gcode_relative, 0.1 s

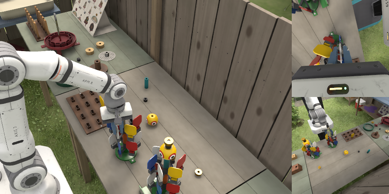R 411 14 1069, 0 -1 -100, -95 30 0, 15. Base. Camera 98 -665 1939, 40 61 -68, 84 -54 1

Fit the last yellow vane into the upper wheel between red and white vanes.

G91 G1 X0.2 Y0.1 Z13.5
